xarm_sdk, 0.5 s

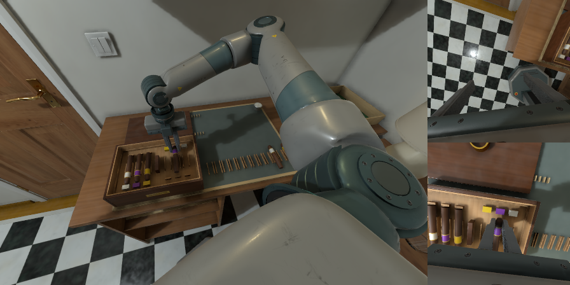R 516 -147 930, 0 0 -100, -42 -91 0, 18. L 483 376 1102, 0 0 -100, 0 -100 0, 128. Base. Head -37 50. Camera 117 -45 1430, 51 -38 -77, -60 -80 0
right.set_servo_cartesian([515.5, -146.9, 929.5, 179.9, 0.0, -24.7])
right.set_gripper_position(121)
left.set_servo_cartesian([483.0, 375.8, 1102.1, 179.9, 0.1, 0.1])
left.set_gripper_position(850)
base.move(0.0, 0.0, 0.0)
head.move(-36.7, 50.4)

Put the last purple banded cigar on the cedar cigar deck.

right.set_servo_cartesian([516.0, -147.2, 908.1, 179.9, 0.0, -25.2])
right.set_gripper_position(108)
left.set_servo_cartesian([482.9, 375.6, 1102.1, 180.0, 0.0, 0.1])
head.move(-36.6, 50.4)
